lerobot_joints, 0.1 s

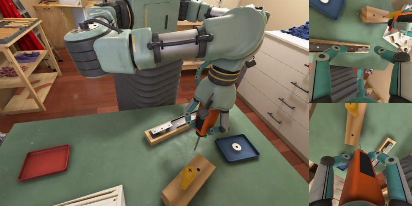R joints 92 35 -81 86 -133 124 21, 561 -210 239, 1 0 -100, -97 23 -1, 41, tips 0 -27 145, 26 14 146, -26 14 146. L joints 88 26 -80 111 -115 80 8, 464 -45 247, 10 -51 -85, 55 -69 48, 75, tips 0 46 146, 39 -22 146, -39 -23 146. Torso joints 350. Base. Camera 677 -505 558, -56 50 -66, 64 77 4
{"right_j1.pos": 92.0, "right_j2.pos": 35.0, "right_j3.pos": -81.1, "right_j4.pos": 85.6, "right_j5.pos": -132.8, "right_j6.pos": 123.9, "right_j7.pos": 20.7, "right_grip.pos": 29, "right_thumb_x.pos": 0.0, "right_thumb_y.pos": -27.1, "right_thumb_z.pos": 145.4, "right_index_x.pos": 25.8, "right_index_y.pos": 13.8, "right_index_z.pos": 146.0, "right_middle_x.pos": -25.6, "right_middle_y.pos": 13.9, "right_middle_z.pos": 146.1, "left_j1.pos": 88.0, "left_j2.pos": 25.5, "left_j3.pos": -80.2, "left_j4.pos": 111.1, "left_j5.pos": -115.3, "left_j6.pos": 80.2, "left_j7.pos": 7.9, "left_grip.pos": 53, "left_thumb_x.pos": 0.0, "left_thumb_y.pos": 45.7, "left_thumb_z.pos": 146.3, "left_index_x.pos": 39.2, "left_index_y.pos": -22.4, "left_index_z.pos": 146.0, "left_middle_x.pos": -39.2, "left_middle_y.pos": -22.8, "left_middle_z.pos": 146.3, "t1.pos": 349.9, "forward.pos": 0.0, "left.pos": 0.0, "turn_left.pos": 0.0}

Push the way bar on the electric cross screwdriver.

{"right_j1.pos": 88.3, "right_j2.pos": 36.2, "right_j3.pos": -76.0, "right_j4.pos": 99.7, "right_j5.pos": -136.2, "right_j6.pos": 129.6, "right_j7.pos": 48.8, "right_grip.pos": 18, "right_thumb_x.pos": 0.0, "right_thumb_y.pos": -3.5, "right_thumb_z.pos": 134.2, "right_index_x.pos": -7.4, "right_index_y.pos": -4.0, "right_index_z.pos": 126.6, "right_middle_x.pos": 7.4, "right_middle_y.pos": -4.0, "right_middle_z.pos": 126.6, "left_j1.pos": 73.7, "left_j2.pos": 33.5, "left_j3.pos": -72.7, "left_j4.pos": 120.1, "left_j5.pos": -121.4, "left_j6.pos": 68.1, "left_j7.pos": 24.3, "left_grip.pos": 53, "left_thumb_x.pos": 0.0, "left_thumb_y.pos": 46.5, "left_thumb_z.pos": 146.5, "left_index_x.pos": 39.5, "left_index_y.pos": -22.5, "left_index_z.pos": 146.0, "left_middle_x.pos": -39.6, "left_middle_y.pos": -23.2, "left_middle_z.pos": 146.2, "t1.pos": 349.9, "forward.pos": 0.1, "left.pos": -0.2, "turn_left.pos": 0.0}
